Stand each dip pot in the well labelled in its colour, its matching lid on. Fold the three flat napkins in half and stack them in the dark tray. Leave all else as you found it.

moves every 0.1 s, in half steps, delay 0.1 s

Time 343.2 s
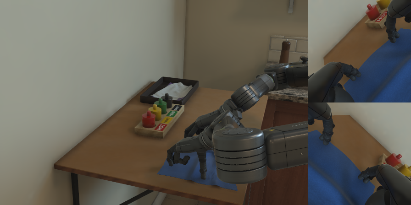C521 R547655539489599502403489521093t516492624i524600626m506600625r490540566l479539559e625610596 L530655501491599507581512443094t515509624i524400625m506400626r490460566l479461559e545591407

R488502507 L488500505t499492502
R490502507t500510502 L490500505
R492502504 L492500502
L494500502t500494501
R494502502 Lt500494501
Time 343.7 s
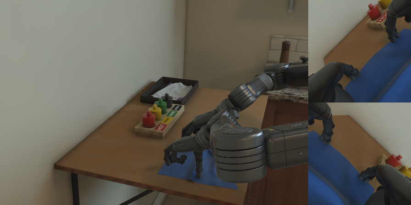C521 R545655540489599502403489521090t516494624i524600626m506600625r490540566l479539559e624610596 L528655502491599507581512443091t515506624i524400625m506400626r490460566l479461559e545591408

Rt499508501 L496502502
hold
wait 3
R502502502t500502501i500497500m500497500 L498496500
R504502502500500500500t500507501i500497501 L498492500
R506504502t500502500i500499500m500499500 L498488500
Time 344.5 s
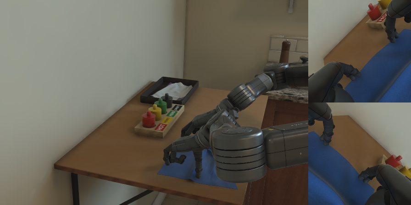C521 R545655540489599502403488521087t515496625i523598626m506598625r490540566l479539559e624610596 L528655502491599507581511443089t515504625i524400625m506400626r490460566l479461559e545591408

R508504502500500498500t500503500i500496500m500495500 L502486500t500498500i500502500m500502500
R508504500t500503500i500498500 L506488498500500500500t500498500
R508504500t500504500i500497500 L508490496t500502499
R510504499500500500500t499504500i500497500m500495500 L508494496498500498500t500499500i500501500m500501500
R510504499500500498500t500504500i500495500m500495500 L510494495t500489501i500506501m500506500r500500498l500500498
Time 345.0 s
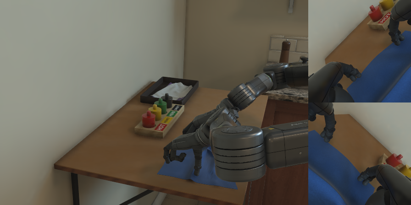C521 R546655540490600502403490521079t515499625i523594626m506593625r490540566l479539559e624609596 L528653502490599507581512443084t515501625i523402626m506402626r490460566l479461559e545590407

R510504499t500504500i500498500m500495500 L510496495498500498500t500498500i500504500m500504500r500500501l500500501
R508504500t500504500i500496500m500495500 L510496495498500498500t500500499i500504500m500504500r500500501l500500501
R510502499500500500500t499504500i500493500m500495500 L508498496498500496500t500503499m500503500r500500501
R510504499500500498500t500507500i500491500m500495500 L510498495m500502500
R510504499t500504500i500498500m500496500 L510500495t501487500i500506500m500508499r500500498l501500498
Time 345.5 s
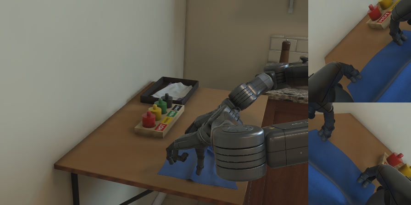C521 R547655539492600501403492521065t515505625i523586626m506585625r490540566l479539559e624609596 L530653501493600505581509443075t515498625i523408626m506408626r490460566l478461560e545589407

R508502500t500504500i500497500m500495500 L510498495498500498500t500497500i500503500m500504500r499500500l501500500
R508502500500500500500t500505500i500497500m500496500 L508500496t500497500i500503500m500504500r500500501
R508502500500500498500t500507500i500494500m500495500 L508498496498500498500t499499499i500503499m500503500r500500501l500500501
R510502499t500505500m500496500 L510498495498500498500i500503500
R510502499t500507500i500495499m500495500 L510498493498500496500t500497500i500504500m500505500
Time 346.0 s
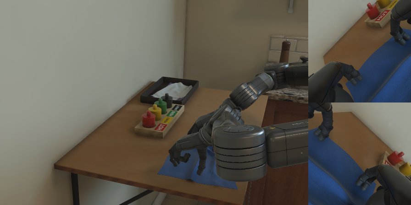C521 R549656539494600501403494522053t515511624i523580626m506578626r490540566l479539559e625609597 L532653500494600504581507442062t515491624i523414625m506415625r490460566l479461560e545589406

Rt500505500i500494499m500496500 L510498495t500498500i500502500m500501500
R508502500t500507500i500494500m500495500 L510498495t501489500i500506500m500505500r500500498l500500498
R508502500t500505500 L510500495498500498500t500496500i500504500r500500499l500500499e500494500
Rt500507500i500496500m500495500 L508500494t500496500m500503500e500492500
R506504502500500500500t500504500m500499500 L508500496498500498500t501488498i500508499m500508498r500499499l500500499
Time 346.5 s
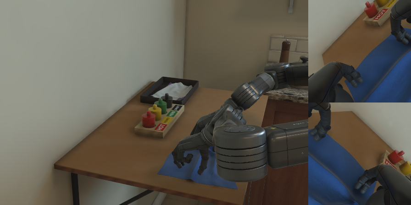C521 R550656539494600501403494521040t515517624i523572626m506571626r490540566l479539559e625609597 L534653498496600502582504442048t515483624i523420625m506420625r490460565l478461559e545588406

R506504502t500509499i500495499m500495499r500500499l500500499 L508502496498500498500t500499500i500501500m500501500r500500501l500500501
R508504502t500502500i500498500m500497500r500500501l500500501 L506504498t500491499i500505500m500505500r500500499l501500500
Rt499507500i500496500m500495500 L504506498t499507501i500499500m500498501r500500501l501500501
R506504500t499500500i500496500m500496500r500500501l500500501 L502506500r500500501
R506504500500500498500i500496500m500495500 L502504500
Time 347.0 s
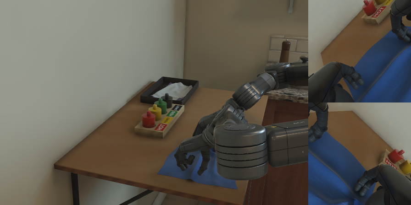C521 R551656539494600501402494521031t516521625i523567625m506565625r490540566l479539560e626609597 L535654498497600501582503442040t515479624i523424625m506424625r490460565l479461559e545588406

R508504500i500496500m500495500 L500504500
Ri500496500m500495500
R508502500i500496500m500496500 L502502500
R510502499i500496500 L502502500
Rt500506499i500498499m500497498r500500499
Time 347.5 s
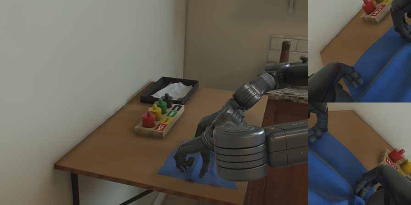C521 R552656539495600501402495521022t516523624i523561625m506558625r490540567l478539560e626609597 L535655498498600501582503442046t515483624i523423625m506423625r490460566l479461559e545589406

Rt501519496i499492497m500491496r500500497l501500498
Rt502530490i498487495m499486493l501500497
Rt503530489i498486495m499487494r500500497
Rt502521491i498489496m499489495r500500497l501500497
Rt502521491i498488496r500500497
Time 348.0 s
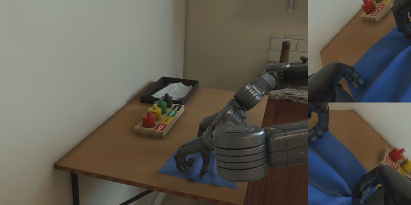C521 R553657539495600501402495521000t516538621i523553623m506551622r490540563l479539557e626610597 L535656498497600501582503442046t515483624i523423625m506423625r490460566l479461559e545589406

Rt502522490i498487495m499488494r500500497l501500497
Rt502521491i498487495m499488495r500500497
Rt501518493i497489496m499489496l500500498
Rt501515495i497491497m499490496r500501497l500500498
Rt500510497i498493498m499493497l500501498
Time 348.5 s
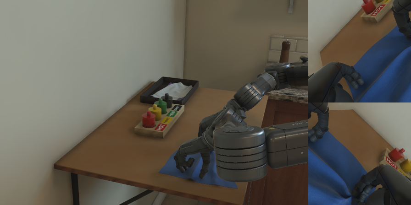C521 R553656539495600501402495521000t516537622i523552624m506549624r491540559l479539554e626609597 L535656498497600501582503442046t515483624i523423625m506423625r490460566l479461559e545589406

Rt500507499i499495499m500496499
Rt499504499i499496499m500497499r499501499l500501499
Rt500508498i499495498m500495498r499502500l500501500
Rt501516495i498491497m499492496
R502498500t501518493i498490496m499491495r500502499l500501500
R502496500l500501499
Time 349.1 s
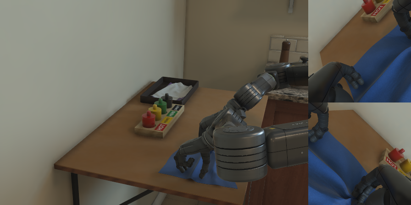C521 R553656539495600501402495521000t516536623i523551625m505548625r490542557l479541552e626609597 L535656498497600501582503442046t515483624i523423625m506423625r490460566l479461559e545589406

R502494500t501518493m501491495
R502490500
R500484500
R500480498
R500476498
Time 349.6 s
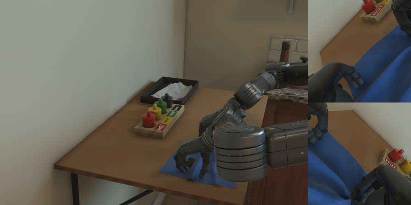C521 R553654539495600501402495521000t516536623i523551625m502547624r490543556l478542551e626608598 L535656498497600501582503442046t515483624i523423625m506423625r490460566l479461559e545589406

R500474498
R500472498
R500474498
R500474498
R500474498
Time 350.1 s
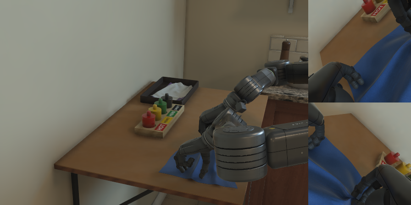C521 R552649538495600501402495521000t517536623i523551625m502547624r490543556l478542551e625605598 L535656498497600501582503442046t515483624i523423625m506423625r490460566l479461559e545589406

R498474498
R500476498
R500480500
R500484500
R500488500
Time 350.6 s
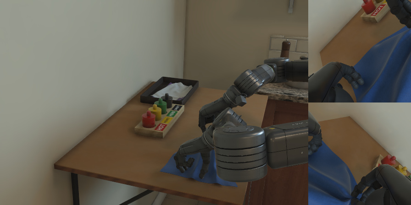C521 R552644538495600501402495521000t517537623i523551625m503545623r490543556l478542551e624603598 L535656498497600501582503442046t515483624i523423625m506423625r490460566l479461559e545589406

hold
hold
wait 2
L504494502
L506490502t500503500i500497500m500497500
L508488506
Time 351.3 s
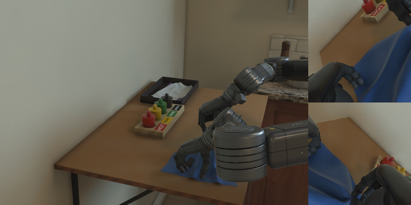C521 R551643538495600501402495521000t517537623i523551625m503545623r490543556l478542551e623603598 L535655498497600501582503442046t515484624i523423625m506423625r490460566l479461559e545589406

L511490509
L513496511502500500500
L515500511
L513504509
L508506506
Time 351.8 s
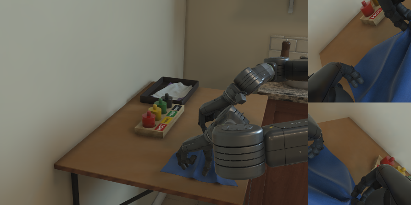C521 R551643538495600501402495521000t517537623i523551625m503545623r490543556l478542551e623603598 L537654500498600502582503442051t514486624i523420625m506420625r490460566l479461559e545589408

L504508502
L502508500
hold
L500502500t501499500i500501500m500501500
Lt501494500i500502500m500502500r500500499
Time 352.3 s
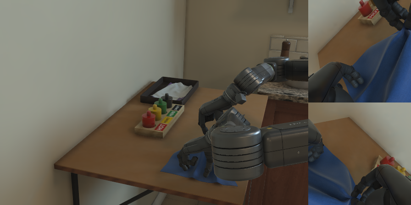C521 R551643538495600501402495521000t517537623i523551625m503545623r490543556l478542551e623603598 L538656501498600502582503442051t515487624i523421625m506420625r490460566l479461559e545590409

L498500500500500502500t501497500r499500500
L496500500t501494500m500502500r499500500
Lt501485498i500506500m500506499r500500498l500500498
L496502498t502475495i499511499m500510498r501500497l500500497
Lt502472493i499513498m500512497l501500497
L498500498t502479494i499512498m500512497r500500497l501499497
